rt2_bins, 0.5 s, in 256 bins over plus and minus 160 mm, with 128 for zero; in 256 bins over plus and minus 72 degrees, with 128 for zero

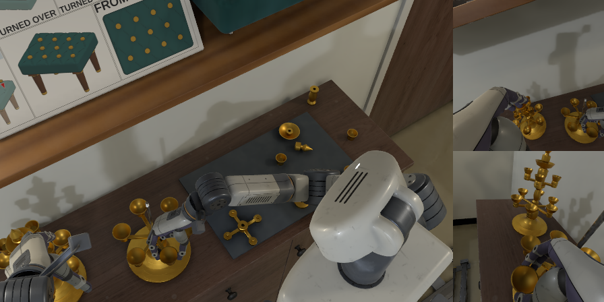R 437 146 148, -27 32 -91, 76 65 -1, 36, tips 15 20 124, 24 71 126, 6 69 125, -10 43 56, -22 42 51. L 400 361 521, 0 -34 -94, -100 0 0, 96, tips 15 12 123, 21 -106 124, 4 -106 125, -13 -107 122, -28 -104 102. Base. Camera -28 391 1351, 41 -39 -83, -68 -73 1

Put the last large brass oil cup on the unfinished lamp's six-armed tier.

0 128 128 127 128 128 128 149 127 117 129 129 136 129 128 134 129 128 128 128 128 128 128 128 128 128 128 128 128 0 128 128 128 128 128 128 128 128 128 128 128 128 128 128 128 128 128 128
